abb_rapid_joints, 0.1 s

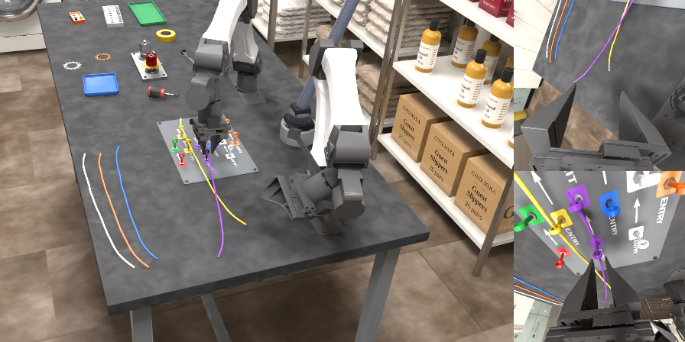R joints 59 31 83 53 83 -28, 276 67 42, 1 27 -96, -100 2 -1, 20. L joints -77 -19 137 75 51 22, 199 367 113, 58 -31 -75, -81 -32 -49, 75. Camera 593 1332 940, -27 -76 -59, -95 30 6
T_ROB_R: MoveAbsJ [59.3,30.8,82.6,52.5,82.6,-28.4], vmax, fine, tool0;
T_ROB_R: g_MoveTo 19.7;
T_ROB_L: MoveAbsJ [-77.1,-19.1,136.6,75.0,50.6,21.8], vmax, fine, tool0;
T_ROB_L: g_MoveTo 75.0;

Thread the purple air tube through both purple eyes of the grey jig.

T_ROB_R: MoveAbsJ [59.2,32.1,80.5,53.8,81.3,-28.5], vmax, fine, tool0;
